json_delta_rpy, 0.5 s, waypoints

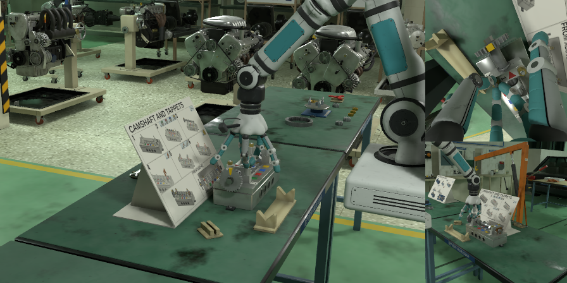R 489 -31 131, 0 0 -100, 13 -99 0, 9, tips 0 -12 146, 96 -31 143, 9 9 146, -6 11 147, -91 -29 145. Base. Camera -54 1502 674, 38 -88 -29, -92 -40 3

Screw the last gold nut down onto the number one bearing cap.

{"arm": {"position": {"x": -0.3, "y": 0.7, "z": 0.7}, "rotation": {"roll": -0.2, "pitch": 0.1, "yaw": -59.4}, "grip": 0.00, "thumb": {"thumb_x": 0.0, "thumb_y": 10.0, "thumb_z": -5.4}, "index": {"index_x": 4.3, "index_y": -1.4, "index_z": -3.1}, "middle": {"middle_x": -9.3, "middle_y": -3.3, "middle_z": -4.0}, "ring": {"ring_x": 2.8, "ring_y": -10.4, "ring_z": -5.8}, "little": {"little_x": 1.9, "little_y": -0.1, "little_z": 0.9}}}
